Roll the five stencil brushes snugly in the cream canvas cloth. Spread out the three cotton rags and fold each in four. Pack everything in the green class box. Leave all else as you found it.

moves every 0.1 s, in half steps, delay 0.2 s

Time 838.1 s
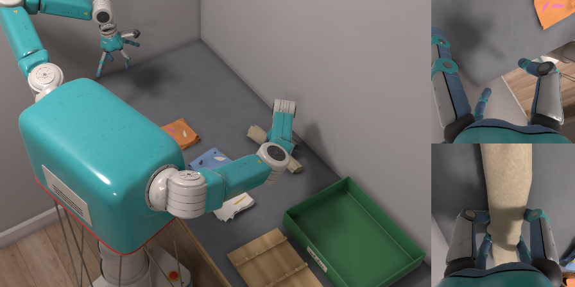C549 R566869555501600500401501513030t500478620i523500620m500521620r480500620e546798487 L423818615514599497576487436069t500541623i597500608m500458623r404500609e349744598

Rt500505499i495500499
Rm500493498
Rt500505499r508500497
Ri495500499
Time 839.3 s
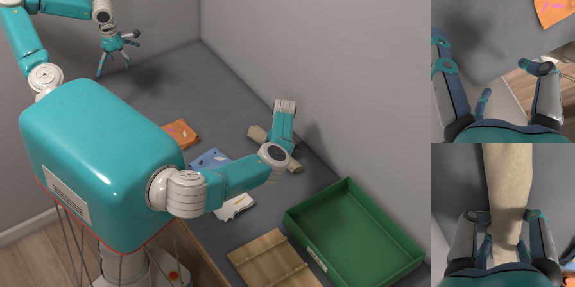C549 R566868555501600500401501512027t500480621i522500621m500520621r481500621e546798487 L423818615514599497576487436069t500541623i597500608m500458623r404500609e349744598

R498492499t500502500i499500501m500497500r503500500
R500490500t500501500i500500501m500498500r502500500
R501490498i499500500
R501490498m500496499
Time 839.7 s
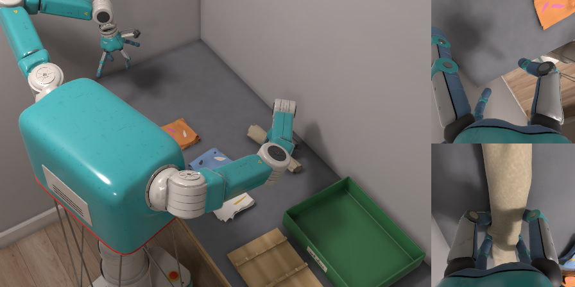C549 R566868554500600500401500513026t500480622i522500621m500520621r482500621e546798487 L423818615514599497576487436069t500541623i597500608m500458623r404500609e349744598

R498492499
R498490499
R500490500
R500490500t500503499i497500499m500495498r504500499
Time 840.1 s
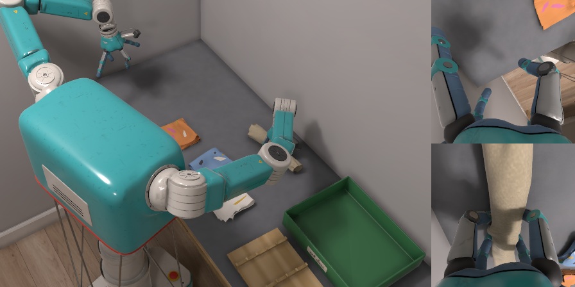C549 R566867554500600500401500513027t500480622i523500622m500520622r482500622e546798487 L423818615514599497576487436069t500541623i597500608m500458623r404500609e349744598

R500492500t500504499i496500499m500494498r505500498
R501492498t500505498i495500498m500493497r507500497
R501492498i494500498m500492497
R498490499t500506498r507500497
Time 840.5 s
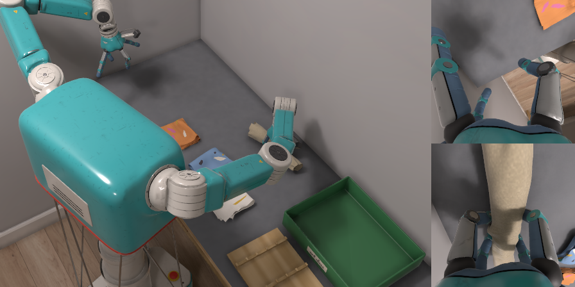C549 R566866555500600500401500513027t500480622i522500622m500520622r482500622e547797487 L423818615514599497576487436069t500541623i597500608m500458623r404500609e349744598

R498490499i493500498m500491497r508500497
hold
R501492498
R498494499i494500498m500492497r507500498
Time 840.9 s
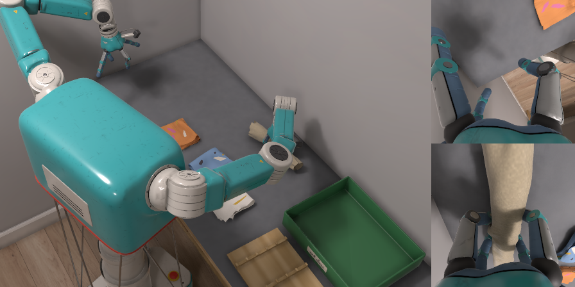C549 R566865555500600500401500513024t500482621i521500621m500520622r483500621e547797486 L423818615514599497576487436069t500541623i597500608m500458623r404500609e349744598

Rt500503499i495500499m500493498r506500498
Ri496500499m500494498r505500498
Rt500502500i497500500r504500499
Rm500495498
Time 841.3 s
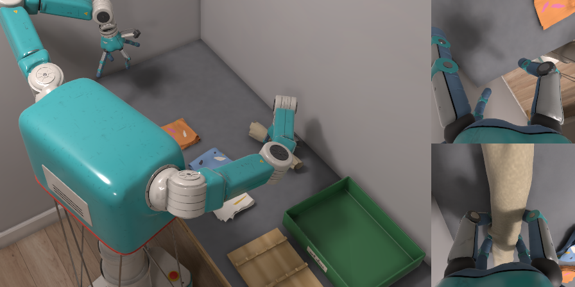C549 R566864555500600500401500513024t500482621i521500621m500520622r483500621e547797486 L423818615514599497576487436069t500541623i597500608m500458623r404500609e349744598

Ri498500500m500496499r503500500
Rt500502500i498500500r503500500
Ri499500500m500497500r502500500
Rt500501500i499500500m500498500r501500500
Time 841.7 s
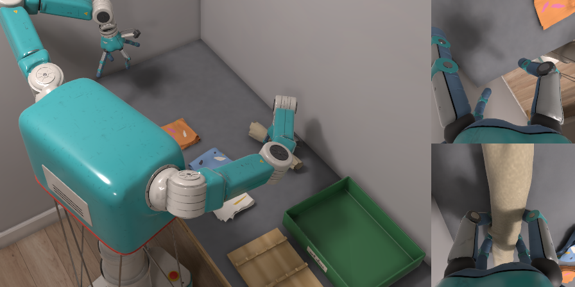C549 R566864555500600500401500513025t500481622i522500622m500520622r482500622e547797486 L423818615514599497576487436069t500541623i597500608m500458623r404500609e349744598

R501492498i499500500
R501488498i501500500
R501482498t500501500m500498500r501500500
R499476497
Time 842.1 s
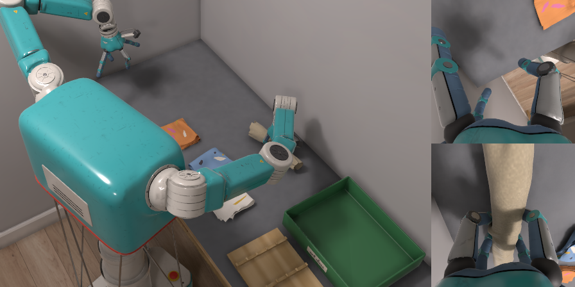C549 R566864555500600500401500513026t500481623i523500623m500521623r482500623e547796486 L423818615514599497576487436069t500541623i597500608m500458623r404500609e349744598

R501470496m500498500
R502468494r501500500
R503464492t500501500m500498499
R503458492
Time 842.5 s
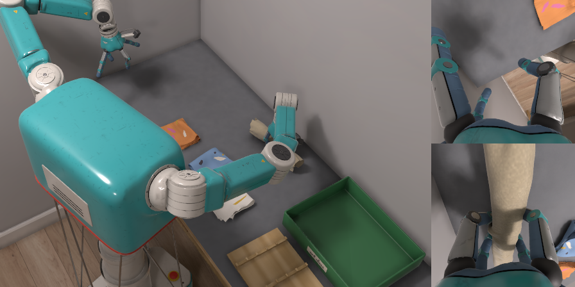C549 R566860554500600500401500513027t500481623i524500623m500521623r481500623e549795485 L423818615514599497576487436069t500541623i597500608m500458623r404500609e349744598

R506454487
R510452484
R511452481
R511452481
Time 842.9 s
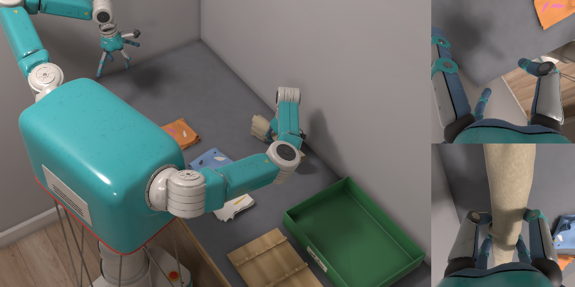C549 R567852553500600500401500513027t500480623i524500623m500521623r481500623e552791482 L423818615514599497576487436069t500541623i597500608m500458623r404500609e349744598

R514456477
R517458476
R519464470
R523470465
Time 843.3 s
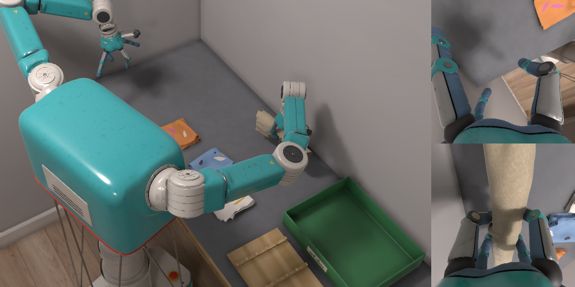C549 R570843549500600500401500513027t500480623i524500623m500521623r481500623e556787478 L423818615514599497576487436069t500541623i597500608m500458623r404500609e349744598

R524478462
R526484460500502500500
R526488460
R526488460
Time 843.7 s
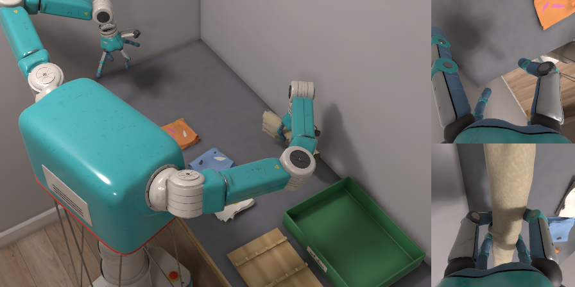C549 R575837542500600500401500513027t500480623i524500623m500521623r481500623e560784471 L423818615514599497576487436069t500541623i597500608m500458623r404500609e349744598

R526488460
R529490459500502500500
R527490459
R526490460
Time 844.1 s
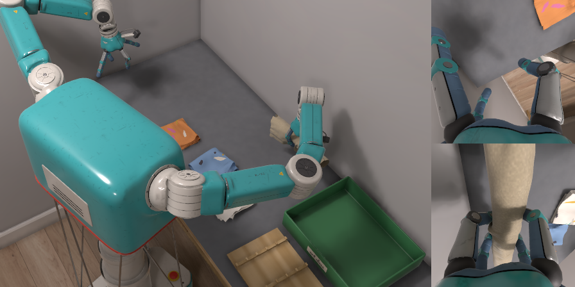C549 R581835533500600500401500514027t500480623i524500623m500521623r481500623e563783463 L423818615514599497576487436069t500541623i597500608m500458623r404500609e349744598

R528490461501502498500
R529490459
R527492459e505504466
R528494461
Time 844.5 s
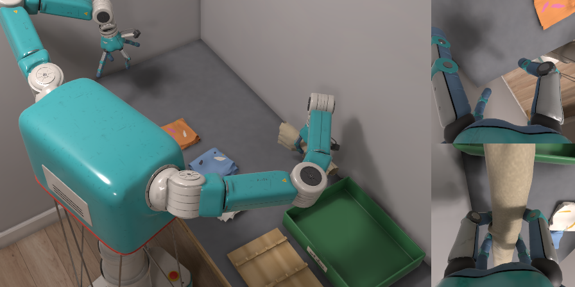C549 R587833525500600500401500515027t500480623i524500623m500521623r481500623e566782456 L423818615514599497576487436069t500541623i597500608m500458623r404500609e349744598

R528496461500502500500
R528496461
R529498459500502500500
R529498459
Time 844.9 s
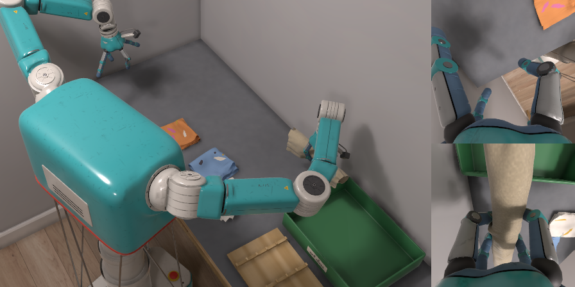C549 R593833516500600500401500516027t500480623i524500623m500521623r481500623e567782449 L423818615514599497576487436069t500541623i597500608m500458623r404500609e349744598

R528498461
R530496462500502500500
R528498461
R528498461
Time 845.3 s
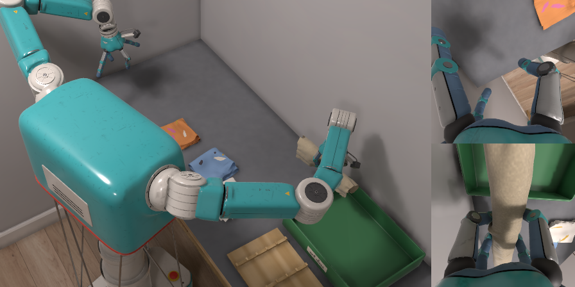C549 R599833508500600500401500517027t500480623i524500623m500521623r481500623e567781443 L423818615514599497576487436069t500541623i597500608m500458623r404500609e349744598

R528498461500502500500
R529496459
R529498459
R529498459
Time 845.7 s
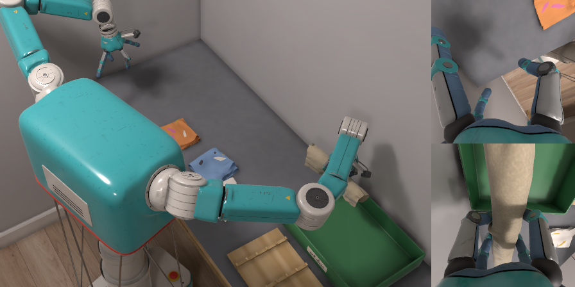C549 R606833499500600500402500518027t500480623i524500623m500521623r481500623e567780438 L423818615514599497576487436069t500541623i597500608m500458623r404500609e349744598

R528498461500502500500
R530498462
R530498462
R528500461500502500500
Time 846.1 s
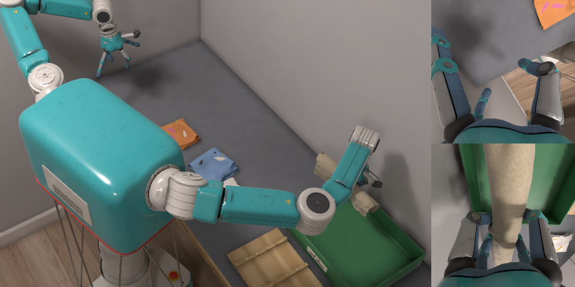C549 R612833491500600500402500519027t500481623i524500623m500521623r481500623e567779434 L423818615514599497576487436069t500541623i597500608m500458623r404500609e349744598

R528502461
R530502462501502498500
R529502466
R526504467500502500500
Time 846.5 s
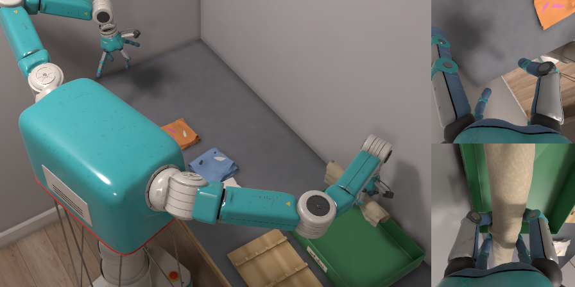C549 R618834482500600500402500521027t500481623i524500623m500521623r481500623e567779432 L423818615514599497576487436069t500541623i597500608m500458623r404500609e349744598

R522504472
R521504476
R518502479
R515500482
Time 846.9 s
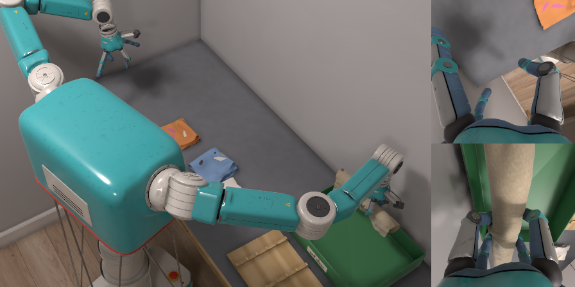C549 R624835475500600500402500522027t500481623i524500623m500521623r481500623e567779431 L423818615514599497576487436069t500541623i597500608m500458623r404500609e349744598

R511500487500502500500
R508500490
hold
hold
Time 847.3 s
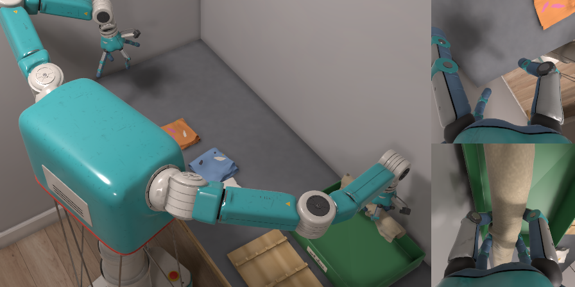C549 R628836471500600500403500523027t500481623i524500623m500521623r481500623e567779432 L423818615514599497576487436069t500541623i597500608m500458623r404500609e349744598

hold
hold
R499496497
hold
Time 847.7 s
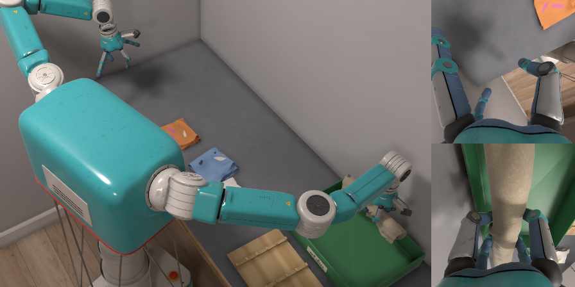C549 R628836471500600500403500523027t500481623i524500623m500521623r481500623e567779432 L423818615514599497576487436069t500541623i597500608m500458623r404500609e349744598

R503502499
R504510499
R506514500
R506514500
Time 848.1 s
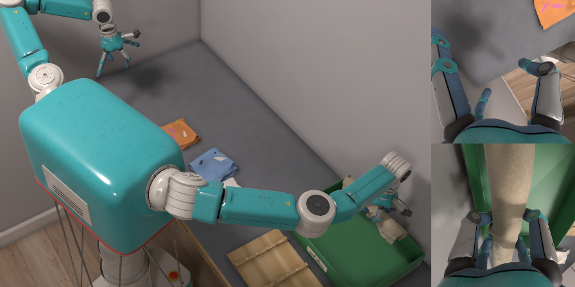C549 R629837470500600500403500523027t500481623i524500623m500521623r481500623e567779433 L423818615514599497576487436069t500541623i597500608m500458623r404500609e349744598

R507514498
R507516498
R506516500
R506514500
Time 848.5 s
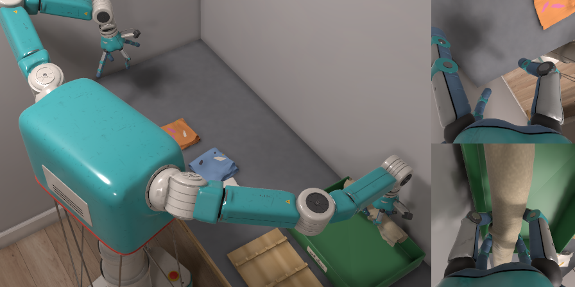C549 R630841470500600500403500523027t500481623i524500623m500521623r481500623e567781435 L423818615514599497576487436069t500541623i597500608m500458623r404500609e349744598

R504516499
R505516498
R503516499
R502516501
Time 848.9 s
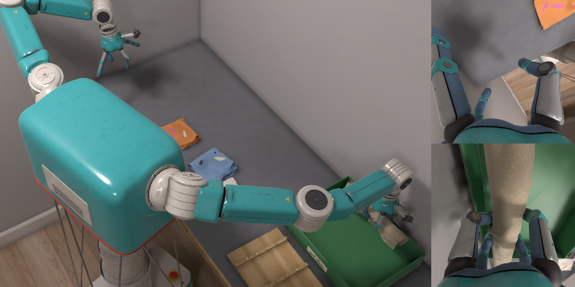C549 R632845470500600500403500523027t500481623i524500623m500521623r481500623e567783439 L423818615514599497576487436069t500541623i597500608m500458623r404500609e349744598

R503518499
R503516499
R502516501
R502516501
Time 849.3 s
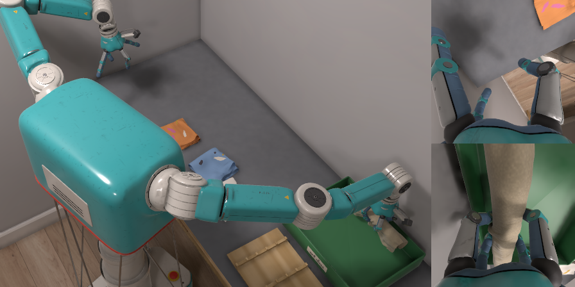C549 R633849470500600500403500522027t500481623i524500623m500521623r481500623e567785442 L423818615514599497576487436069t500541623i597500608m500458623r404500609e349744598

R500516500
R500516500
R498518499
R498516499
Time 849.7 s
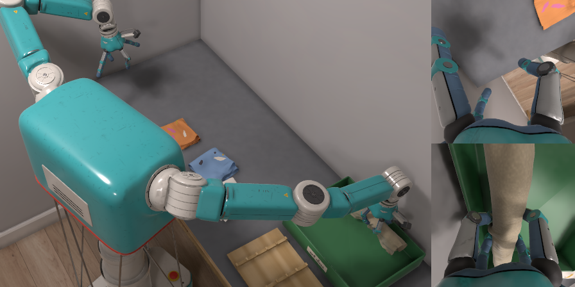C549 R633853470500600500403500522027t500481623i524500623m500521623r481500623e566787446 L423818615514599497576487436069t500541623i597500608m500458623r404500609e349744598

R499516497500502500500
R496516499
R493514495
R491514495
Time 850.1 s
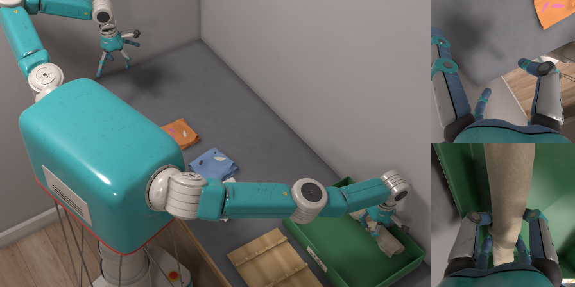C549 R633858470500600500403500523027t500481623i524500623m500521623r481500623e565789449 L423818615514599497576487436069t500541623i597500608m500458623r404500609e349744598

R490514492
R490512492
R488512492
R487512494
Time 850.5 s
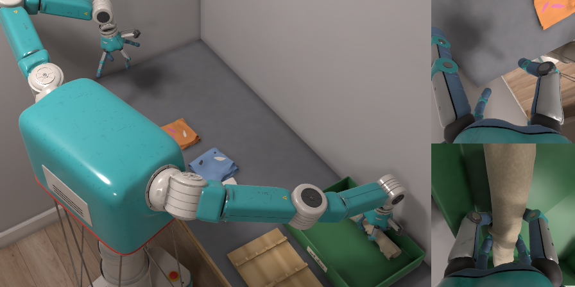C549 R631862469500600500403500523027t500481623i524500623m500521623r481500623e565791446 L423818615514599497576487436069t500541623i597500608m500458623r404500609e349744598

R488512492
R488510492
R488510492
R489510490
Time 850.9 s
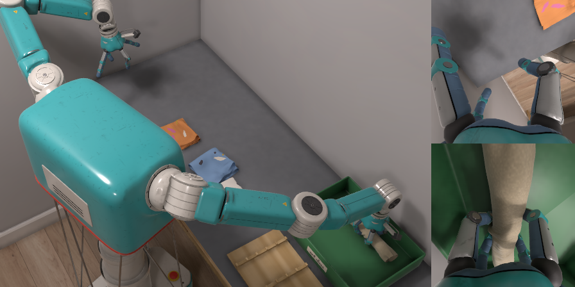C549 R629865468500600500403500523027t500481623i524500623m500521623r481500623e565793441 L423818615514599497576487436069t500541623i597500608m500458623r404500609e349744598

R487514489
R486518491
R490518492499500502500
hold
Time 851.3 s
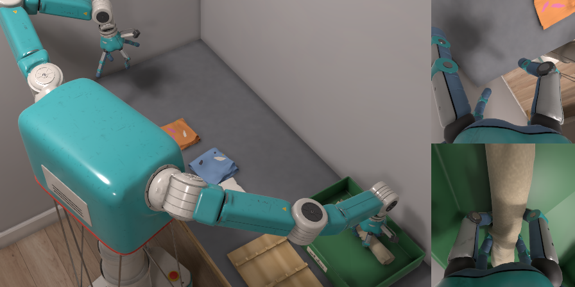C549 R627866467501600501403501523026t500482623i524500622m500521623r481500623e565793436 L423818615514599497576487436069t500541623i597500608m500458623r404500609e349744598

hold
R494512494
R495506496i500500501
R497500497
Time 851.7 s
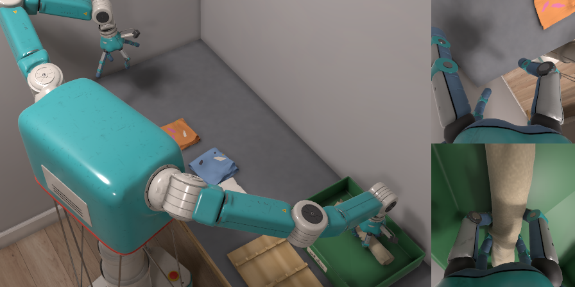C549 R627866467502600501403501523025t500482623i524500622m500521623r481500623e564793434 L423818615514599497576487436069t500541623i597500608m500458623r404500609e349744598

R499496497
hold
R500496500
hold
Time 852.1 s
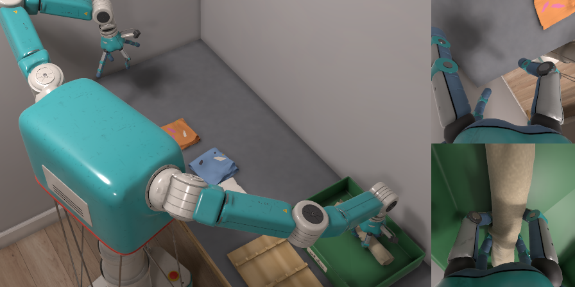C549 R627866466501600500403500523026t500481623i524500623m500521623r481500623e565793434 L423818615514599497576487436069t500541623i597500608m500458623r404500609e349744598

hold
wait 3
R500498500
hold
hold
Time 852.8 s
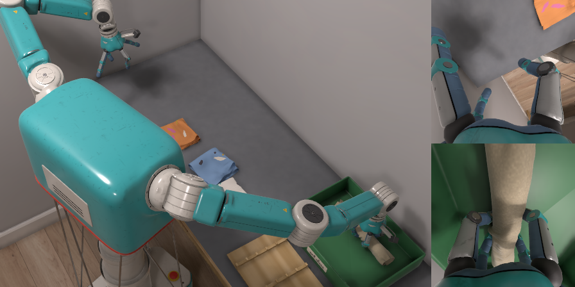C549 R627865467500600500403500523027t500481623i524500623m500521623r481500623e565793435 L423818615514599497576487436069t500541623i597500608m500458623r404500609e349744598

R498498499
hold
Rt500497500i502500500m500502500r498500500
Rt500483502i514500501m500515502r483500502
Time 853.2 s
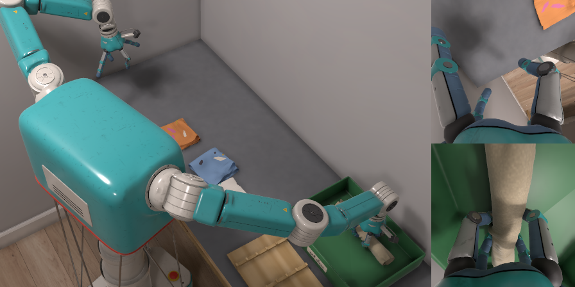C549 R627866467500600500403500523026t500481623i524500623m500521623r481500623e565793435 L423818615514599497576487436069t500541623i597500608m500458623r404500609e349744598

Rt500469501i527500501m500530501r468500501
Rt500468500i529500500m500532500r466500499
Rt500471497i524500498m500524498r475500498
Rt500486498i518500497m500512498r487500498
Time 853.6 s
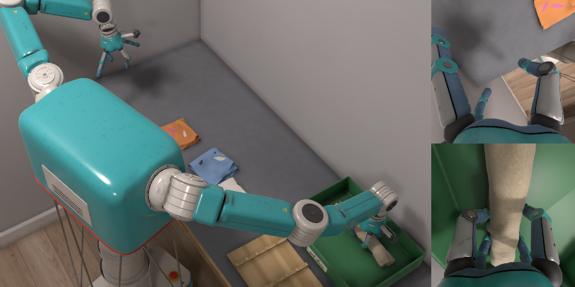C549 R627865467500600500403500523053t500467625i536500624m500534625r467500625e565793435 L423818615514599497576487436069t500541623i597500608m500458623r404500609e349744598

Rt500496499i513500497r495500499
Rt500502500i504500499
Ri497500501
hold
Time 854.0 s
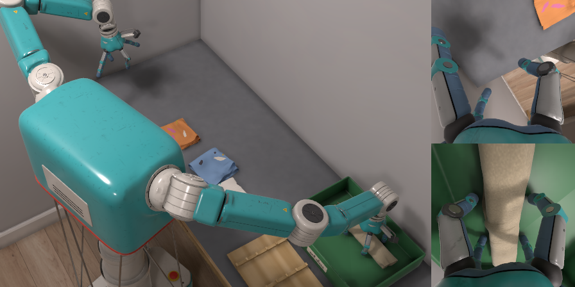C549 R627866467500600500403500523101t500441623i561500622m500556623r444500623e565793435 L423818615514599497576487436069t500541623i597500608m500458623r404500609e349744598

Ri496500501
hold
hold
hold
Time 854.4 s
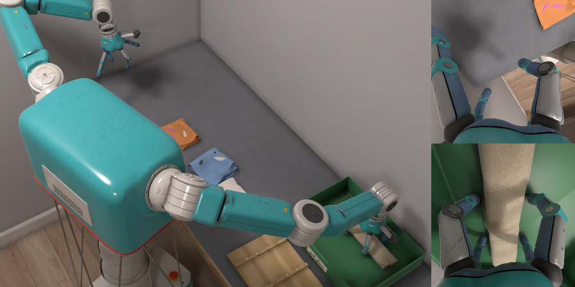C549 R627866467500600500403500523100t500443623i558500623m500557623r443500623e565793435 L423818615514599497576487436069t500541623i597500608m500458623r404500609e349744598

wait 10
R498496499
hold
hold
hold
hold
hold
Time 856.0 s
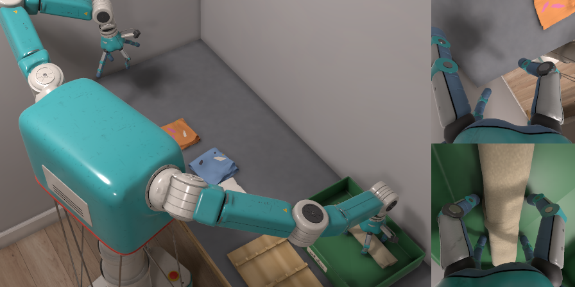C549 R627865467500600500403500523100t500443623i557500623m500557623r443500623e565793435 L423818615514599497576487436069t500541623i597500608m500458623r404500609e349744598

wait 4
R500486500
R500474500
R499462497
R499458497
R498454499
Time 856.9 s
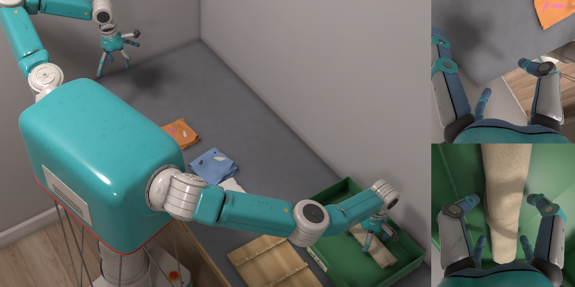C549 R627862467500600500403500523100t500443623i557500623m500557623r443500623e565792434 L423818615514599497576487436069t500541623i597500608m500458623r404500609e349744598

R496454499
R495454496
R494454498
R494452498
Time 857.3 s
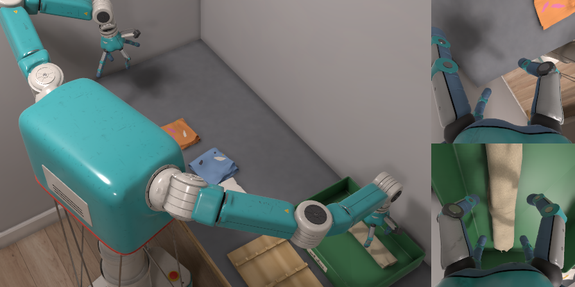C549 R626853467500600500403500523100t500443623i557500623m500557623r443500623e566787430 L423818615514599497576487436069t500541623i597500608m500458623r404500609e349744598

R492454497
R491454497
R491456497
R492460497
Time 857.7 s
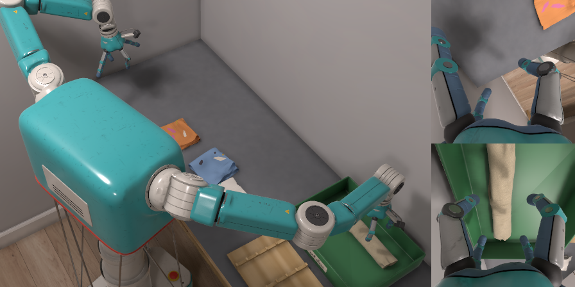C549 R625844466500600500403500523100t500443623i557500623m500557623r443500623e566782426 L423818615514599497576487436069t500541623i597500608m500458623r404500609e349744598

R494468498
R498480499
hold
hold
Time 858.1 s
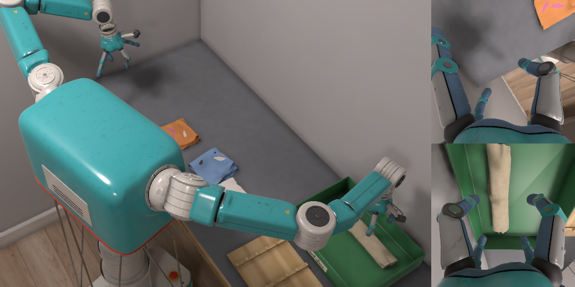C549 R624837466500600500403500523100t500443623i557500623m500557623r443500623e566778423 L423818615514599497576487436069t500541623i597500608m500458623r404500609e349744598

hold
R489496502500496500500
R477494505500490500500
R467490510500486500500
R457486515500484500500
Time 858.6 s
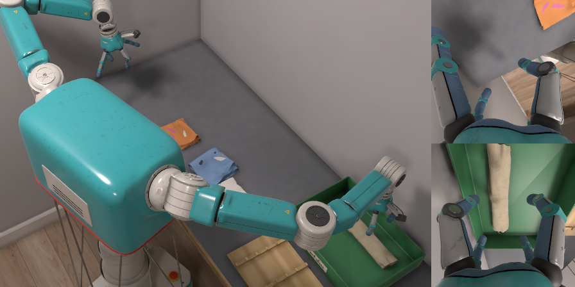C549 R623836467500600500403500522100t500443623i557500623m500557623r443500623e566778423 L423818615514599497576487436069t500541623i597500608m500458623r404500609e349744598

R447484518500480500500
R438482521500474500500
R429480522501470498500
R424480524500468500500
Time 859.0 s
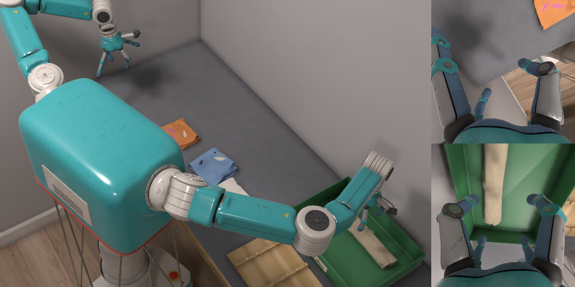C549 R614834470500600500401500510100t500443623i557500623m500557623r443500623e565776418 L423818615514599497576487436069t500541623i597500608m500458623r404500609e349744598

R421482526500468500500
R421486526500468500500
R424490524500468500500
R426492525500466500500
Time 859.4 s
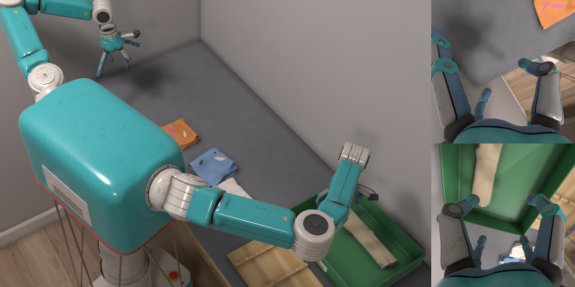C549 R599831476501600500401501487100t500443623i557500623m500557623r443500623e563772413 L423818615514599497576487436069t500541623i597500608m500458623r404500609e349744598

R426494525500466500500
R426494525500468500500
R429494522500470500500
R433496521502470501500
